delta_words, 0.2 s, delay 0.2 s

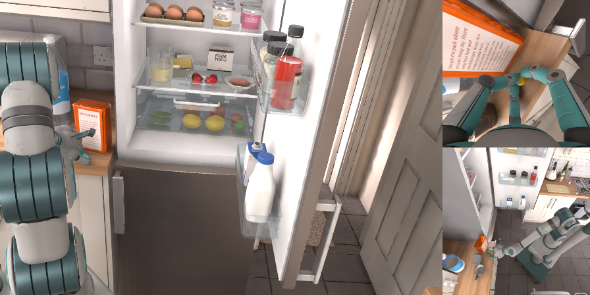R -402 704 1145, 15 64 75, -12 77 -63, 11, tips 0 -2 175, 20 7 177, -21 7 177. Camera 723, 5 49 87, 100 -10 0

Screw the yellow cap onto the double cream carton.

R right 2 up 20 near 2 tipaway 0 close 11t500504498i487497494m514498494
